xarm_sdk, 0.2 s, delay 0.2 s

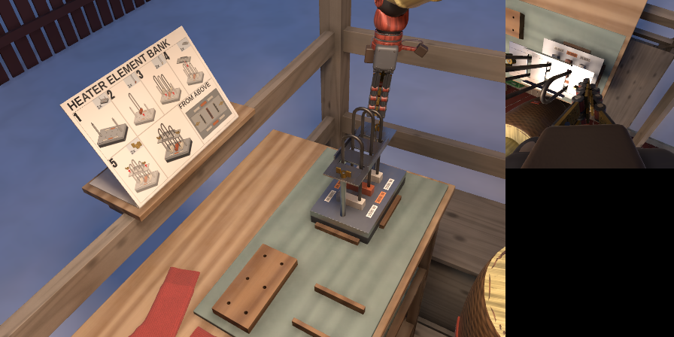R 465 -393 231, 5 18 -98, 15 -97 -17, 0. Camera 321 606 936, 35 -67 -66, -92 -37 -12
arm.set_servo_cartesian([465.1, -393.1, 231.1, -170.0, -4.4, 8.1])
arm.set_gripper_position(0)

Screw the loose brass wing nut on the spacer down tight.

arm.set_servo_cartesian([461.4, -385.6, 234.4, -174.4, -5.0, 25.4])
arm.set_gripper_position(161)
